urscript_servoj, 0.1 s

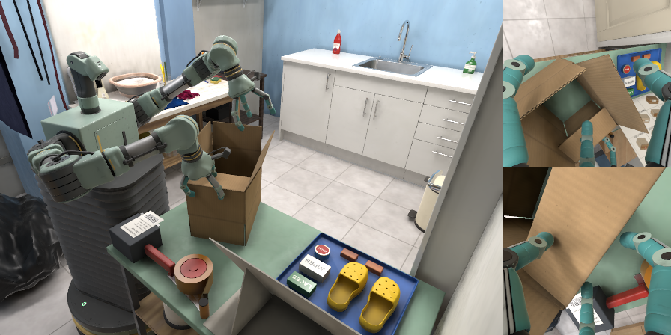R joints 109 35 -90 87 -95 97 -71, 547 -107 989, 7 38 -92, 11 -92 -37, 90, tips 0 -53 147, 46 26 147, -46 26 147. L joints 126 24 -93 76 -123 117 18, 598 152 1132, 44 5 -90, 89 11 44, 126, tips 0 68 147, 66 -38 147, -59 -34 147. Torso joints 218. Base. Camera 956 -844 1544, -30 81 -50, 94 35 1
servoj([1.8964, 0.6029, -1.5624, 1.5162, -1.6611, 1.6926, -1.2352]) # right
rq_move(93) # right
set_thumb([0.000, -0.053, 0.147]) # right
set_index([0.046, 0.026, 0.147]) # right
set_middle([-0.046, 0.026, 0.147]) # right
servoj([2.1948, 0.4219, -1.6257, 1.3215, -2.1428, 2.0425, 0.3175]) # left
rq_move(30) # left
set_thumb([0.000, 0.068, 0.147]) # left
set_index([0.066, -0.038, 0.147]) # left
set_middle([-0.059, -0.034, 0.147]) # left
set_torso([0.218])
set_base([0.000, 0.000, 0.0000])

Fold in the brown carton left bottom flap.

rq_move(94) # right
set_thumb([0.000, -0.054, 0.147]) # right
set_middle([-0.045, 0.026, 0.147]) # right
servoj([2.1957, 0.4247, -1.6254, 1.3264, -2.1423, 2.0437, 0.3189]) # left
rq_move(34) # left
set_thumb([0.000, 0.069, 0.146]) # left
set_index([0.061, -0.035, 0.147]) # left
set_middle([-0.060, -0.034, 0.146]) # left
set_base([0.000, 0.000, -0.0001])
